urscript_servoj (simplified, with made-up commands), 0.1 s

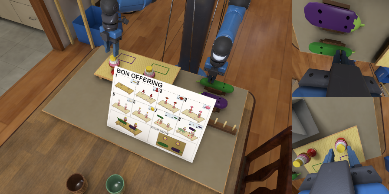R joints 8 1 111 0 -102 2, 468 -268 921, 17 -3 -98, -16 -99 0, 43. L joints 0 -12 105 0 -97 0, 344 217 814, -8 0 -100, 1 -100 0, 7. Torso joints 755. Base. Camera 1095 247 1595, -53 -29 -80, -44 90 -3
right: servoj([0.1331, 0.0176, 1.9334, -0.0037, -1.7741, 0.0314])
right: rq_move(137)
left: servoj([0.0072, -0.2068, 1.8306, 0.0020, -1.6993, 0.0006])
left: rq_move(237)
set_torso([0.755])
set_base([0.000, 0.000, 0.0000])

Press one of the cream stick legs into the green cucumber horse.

right: servoj([0.1333, 0.0173, 1.9347, -0.0035, -1.7747, 0.0312])
left: servoj([0.0066, -0.2059, 1.8286, 0.0017, -1.7026, 0.0010])
left: rq_move(202)
set_base([0.000, 0.000, 0.0001])
